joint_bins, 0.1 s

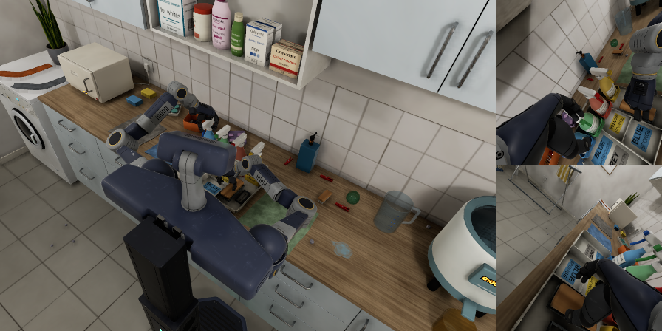R joints -6 73 -81 64 86 -55 -28, 449 201 85, 2 1 -100, -2 100 1, 59, tips 15 10 125, 24 84 126, 6 83 125, -10 40 66, -21 39 59. L joints 72 90 -60 84 98 -84 -16, 504 361 312, 1 0 -100, -86 50 -1, 38, tips 15 -20 125, 24 -73 126, 7 -73 125, -10 -40 66, -21 -39 59. Torso joints 637. Base. Camera -352 -398 1197, 61 38 -70, 58 -81 7

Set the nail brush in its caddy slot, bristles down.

133 128 127 133 126 128 132 172 128 124 128 128 132 128 128 133 128 128 128 128 128 128 128 128 128 128 128 128 128 128 102 128 128 128 128 128 128 128 128 128 128 128 128 128 128 128 128 128 128 128
